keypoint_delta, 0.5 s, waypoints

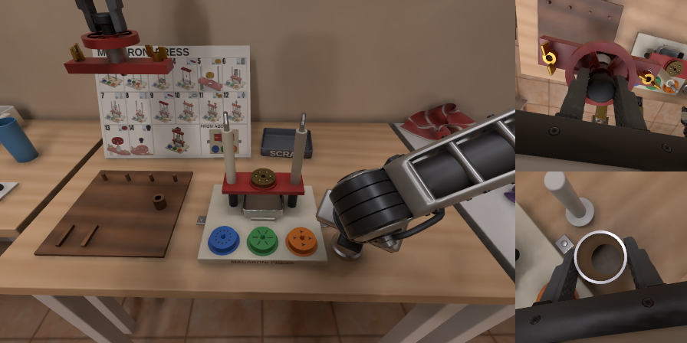R 175 359 269, 30 82 49, 85 0 -52, 51. L -227 63 423, 0 100 0, 100 0 -2, 28. Base. Head 0 40. Camera 1204, 0 64 76, 100 0 0

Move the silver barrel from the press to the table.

R500500500487501509514501492 L500498499491500500510500500 E501500
